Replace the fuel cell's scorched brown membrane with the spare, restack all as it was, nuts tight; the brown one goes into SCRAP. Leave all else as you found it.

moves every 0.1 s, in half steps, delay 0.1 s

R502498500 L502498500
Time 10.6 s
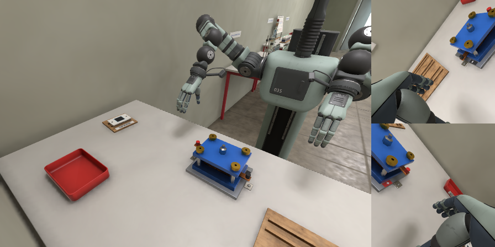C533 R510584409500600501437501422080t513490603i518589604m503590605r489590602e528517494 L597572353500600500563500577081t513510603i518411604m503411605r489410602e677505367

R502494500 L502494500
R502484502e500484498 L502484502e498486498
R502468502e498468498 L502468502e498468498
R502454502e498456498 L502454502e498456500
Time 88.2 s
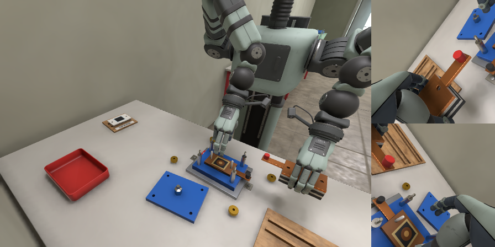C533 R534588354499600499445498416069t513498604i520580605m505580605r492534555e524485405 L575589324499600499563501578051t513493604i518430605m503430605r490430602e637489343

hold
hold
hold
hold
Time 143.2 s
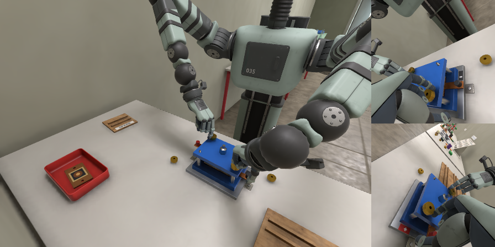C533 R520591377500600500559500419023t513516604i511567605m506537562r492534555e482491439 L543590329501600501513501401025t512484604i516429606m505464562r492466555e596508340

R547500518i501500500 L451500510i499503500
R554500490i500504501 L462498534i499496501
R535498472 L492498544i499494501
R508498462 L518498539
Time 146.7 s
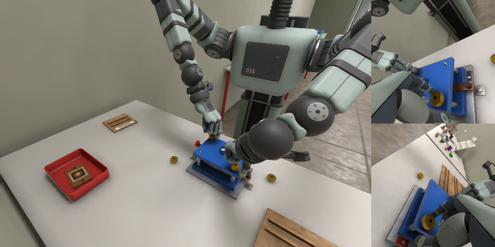C533 R526591374500600500559500420023t513516604i511567606m506537562r492534555e484490433 L539590335500600501513501401023t512484604i512434606m505464562r492466555e594507342

R484502509i503474494 L511500488i503522496
R473502511i503474494 L521500481i503522495
R463502524i503473493 L524498463i503523495
R466502546i505473493 L514498447i502525494
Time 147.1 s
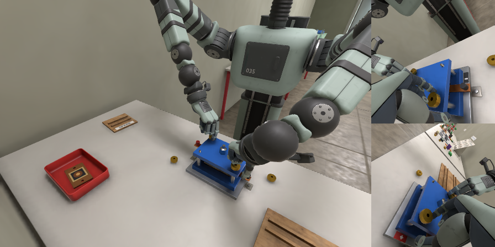C533 R522591373499600499559500419021t513516604i512562605m506537562r492534555e484491434 L542590334501600501513501401023t512484604i515434606m505464562r492466555e595506341

R494500552 L484498451
R522500545i498512504 L461502474i498493502
R545500522i497520506 L452500506i497484504
R556498495i497519505 L460498532i498483504
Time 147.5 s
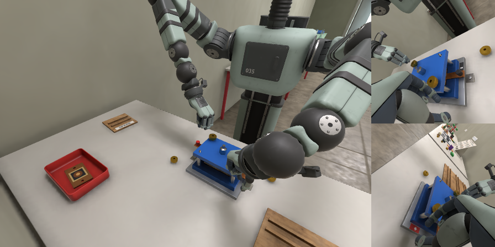C533 R523591383500600500559500419013t513516605i515548602m506537562r492534555e481490441 L537590326500600500514500401014t512484604i514452603m505464562r492466555e593513340

R541498474 L486498543i499490502
R514500463 L514498541
R490500465 L531498525
R475498477 L534498512
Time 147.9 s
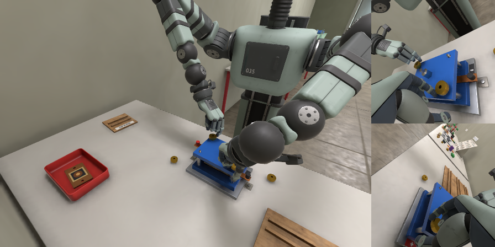C533 R529591377500600501559501419020t513516604i513561605m506537562r492534555e485489433 L535590333500600500514500401020t512484604i513438605m505464562r492466555e591511342

R467498486 L536500500
R460498490 L535500488
R457500510i498490499 L525500469i502509499
R458502534i499485499 L514500451i502513499
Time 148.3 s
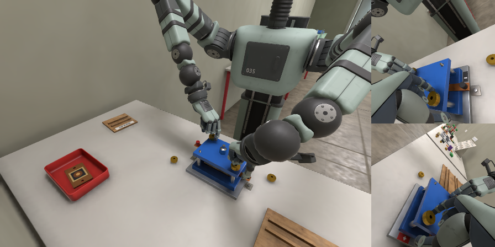C533 R523591374500600500560500420027t513516604i512575605m506537562r492534555e484490434 L542590333500600500513500401026t512484604i512428606m505464562r492466555e594506341

R488502551i501482499 L486498453i500517499
R524500553i502485499 L455498470i499515498
R545498526i501498500 L452500506i499501500
R556500495i500503501 L460498532i499496501
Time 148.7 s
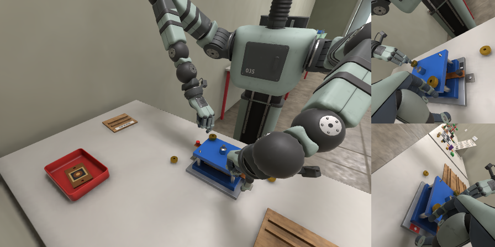C533 R523591383500600500559500419018t513516604i512557604m506537562r492534555e481490441 L537590325500600500514500401018t512484604i514443604m505464562r492466555e593513340

R541500472i500505501 L486498543
R514498461 L514500539
R490498465 L531498525i500499500
R475498477 L536498512
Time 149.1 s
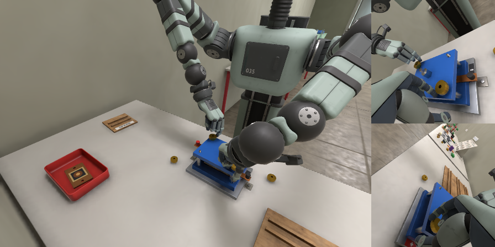C533 R529591377500600500559501419020t513516604i513561605m506537562r492534555e485489433 L535590333500600500514500401020t512484604i513439606m505464562r492466555e591511342

R465498480i499501500 L540498504
R455500478e484514509 L544500498
R452502500i498491499 L537500476i502508499
R457500530i499489499 L522500455i502509499
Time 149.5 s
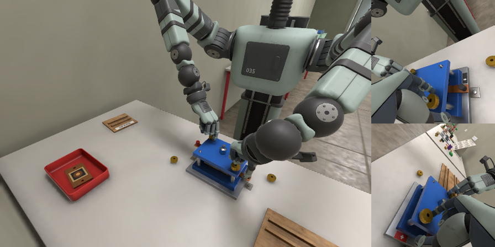C533 R522591373500600500559500420023t513516604i512567606m506537562r492534555e484490433 L543590334500600500514500401023t512484604i512434606m505464562r492466555e595505341

R488498551i500494499 L490498453i501507499
R523498559i500499500 L458498466i500501500
R550500534i500501500 L444500497i499498500
R564500499i500502500 L448500532
